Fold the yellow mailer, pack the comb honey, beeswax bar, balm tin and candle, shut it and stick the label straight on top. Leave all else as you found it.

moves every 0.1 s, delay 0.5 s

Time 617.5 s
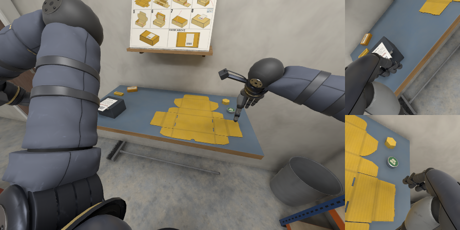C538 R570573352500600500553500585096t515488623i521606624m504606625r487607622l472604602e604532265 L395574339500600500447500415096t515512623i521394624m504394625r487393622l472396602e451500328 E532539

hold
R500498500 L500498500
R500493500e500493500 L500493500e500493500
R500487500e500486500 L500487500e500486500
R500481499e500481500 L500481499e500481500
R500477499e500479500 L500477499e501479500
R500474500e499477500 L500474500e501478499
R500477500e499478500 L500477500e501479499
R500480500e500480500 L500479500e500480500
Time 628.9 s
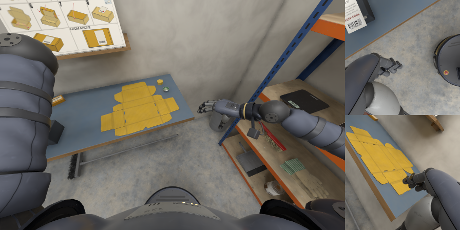C551 R542606332472594519423466554096t515488623i521606624m504606625r487607622l472604602e635568258 L374578263542565436524424439096t515512623i521394624m504394625r487393622l472396602e422534318 E500552

L516508490473488504500
L516507487471489504500
L515505483469491503500
L513500478468492501500
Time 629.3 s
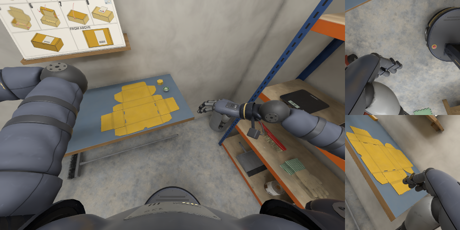C551 R542606332472594519423466554096t515488623i521606624m504606625r487607622l472604602e635568258 L383581259556535425533408481096t515512623i521394624m504394625r487393622l472396602e429553321 E500552

L511492473466493496500
L508481469463494489500
L503467469461492481500e485549468
L497455475463487474500e476546464
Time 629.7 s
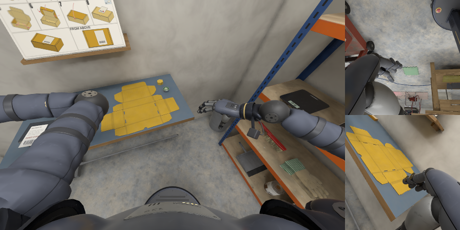C551 R542606332472594519423466554096t515488623i521606624m504606625r487607622l472604602e634568258 L390582252567504426538412530096t515512623i521394624m504394625r487393622l472396602e435575317 E500552

L491448485466482469500e470537462
L485445496470476468500e468531461
L480445507472471471500e465526457
L476447518472467475500e464522453
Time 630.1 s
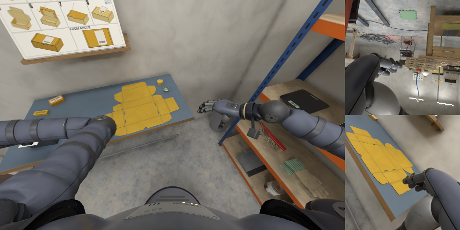C551 R542606332472594519423466554096t515488623i521606624m504606625r487607622l472604602e634568258 L393572241570458442521434572096t515512623i521394624m504394625r487393622l472396602e433597306 E500552

L474450528471465482500e463518449
L476457538469468490500e464513445
L482468548466475498500e468508444
L491480555463484504500e471503445
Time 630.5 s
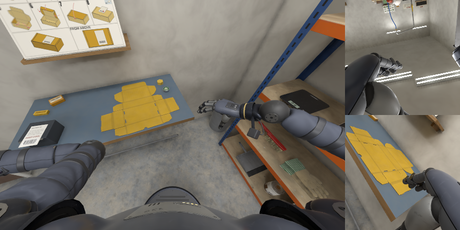C551 R542606332472594519423466554096t515488623i521606624m504606625r487607622l472604602e635568258 L385544243547412504463484591096t515512623i521394624m504394625r487393622l472396602e419611289 E500552

L500492560461492506500e474498446
L508505562459498507500e477494448
L513519562458501507500e478489450
L515531559458501507500e478485453
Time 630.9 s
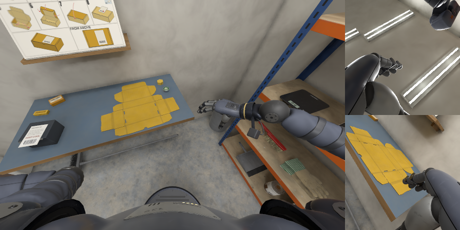C551 R543606332472594520423466554096t515488623i521606624m504606625r487607622l472604602e635568258 L375528264524425562428529563096t515512623i521394624m504394625r487393622l472396602e403617265 E500552

L516542553459501508500e479481456
L519552547459501509500e480477459
L526560540461503509500e481473463
L539563533464508508500e480470470
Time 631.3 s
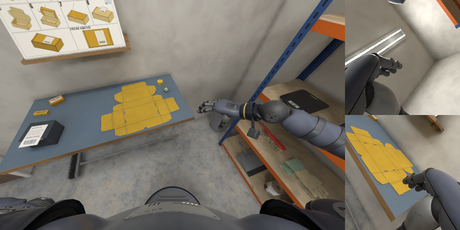C551 R542606332472594519423466554096t515488623i521606624m504606625r487607622l472604602e635568258 L378533289527471592422550538096t515512623i521394624m504394625r487393622l472396602e392615242 E500552

L555553528474513504500e481470482
L563529524489516497500e484477498
L563503523501515490500e486485511
L557484524508511484500e488489520
